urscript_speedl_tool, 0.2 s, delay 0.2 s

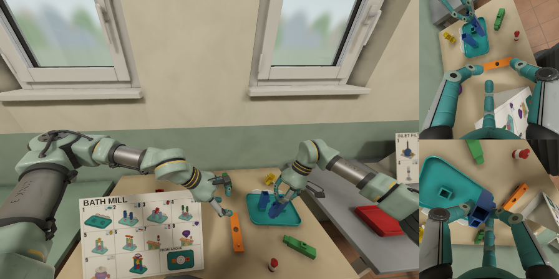R 293 507 380, -29 95 -10, -95 -30 -10, 17, tips 0 -36 146, 5 4 145, -6 4 146. L 48 415 312, 62 77 15, 23 0 -97, 45, tips 0 49 146, 18 -10 147, -18 -11 146. Base. Head 12 30. Camera 687, 0 50 87, 100 0 0

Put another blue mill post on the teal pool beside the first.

speedl(in_tool([-0.103, -0.084, 0.038, 0.47, -0.11, 0.22]), a=5) # right
rq_move(215) # right
set_thumb([0.000, 0.000, 0.000]) # right
set_index([0.000, 0.000, 0.000]) # right
set_middle([0.000, 0.000, 0.000]) # right
speedl(in_tool([-0.049, -0.053, -0.171, -0.03, -0.15, 0.00]), a=5) # left
rq_move(174) # left
set_thumb([0.000, 0.000, 0.000]) # left
set_index([0.000, 0.000, 0.000]) # left
set_middle([0.000, 0.000, 0.000]) # left
set_base([0.000, 0.000, 0.00])
set_head([0.00, 0.00])
